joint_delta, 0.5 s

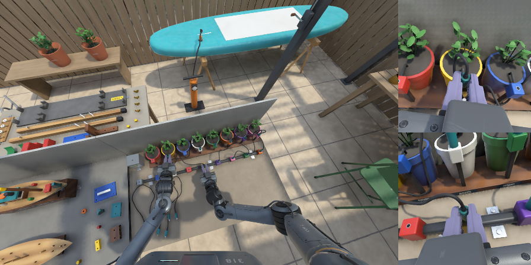R joints 17 20 -102 74 58 -29 47, 377 -34 61, 85 22 -49, 25 -97 -1, 13. L joints -23 10 -27 99 33 -14 8, 420 193 137, 87 11 -48, 13 -99 1, 13. Torso joints 625. Base. Head 0 66. Camera 221 0 955, 41 0 -91, 0 -100 0

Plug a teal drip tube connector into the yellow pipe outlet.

R493505502508504504493488 L493498498500505508498487 T497 B500500500
